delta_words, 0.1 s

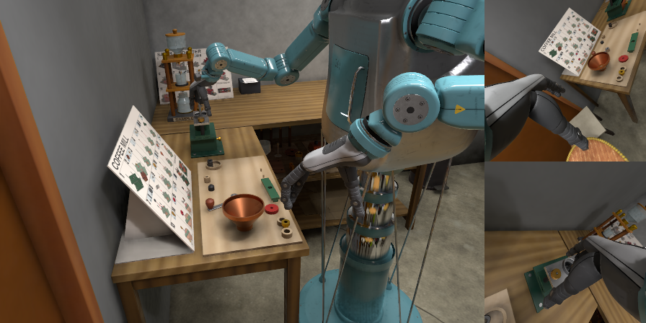R -173 400 1212, -3 100 -3, -64 0 77, 66, tips 15 -8 124, 16 103 125, 6 43 80. L 122 347 499, 0 100 0, 93 0 -36, 96, tips 15 12 123, 21 -106 124, 4 -106 125. Base. Camera 588, -2 46 89, 100 5 0

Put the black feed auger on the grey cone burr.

R open 5t500496499i499502499m500501494 B500500500
